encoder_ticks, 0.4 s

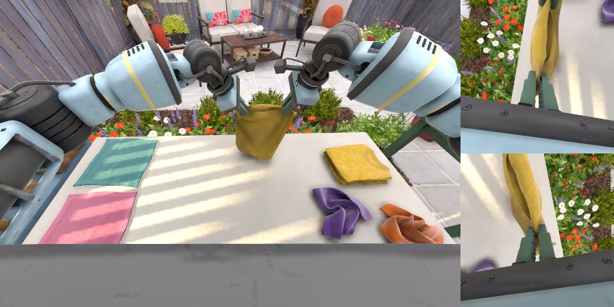R joints 109 39 -78 92 -100 82 -39, 596 -180 1052, 31 18 -93, 95 0 32, 7. L joints 109 17 -82 81 -93 61 -33, 593 -48 1049, 26 -53 -81, -95 2 -31, 7. Torso joints 454. Base. Head 0 52. Camera 161 0 1363, 62 0 -78, 0 -100 0
3284,2493,1166,3097,915,2978,1603,7,3285,2243,1112,2965,994,2737,1672,7,454,0,0,2048,2047,2634

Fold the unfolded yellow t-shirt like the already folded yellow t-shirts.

3233,2525,1150,3168,904,2961,1645,6,3238,2270,1087,3042,961,2712,1731,4,454,0,0,2048,2049,2634
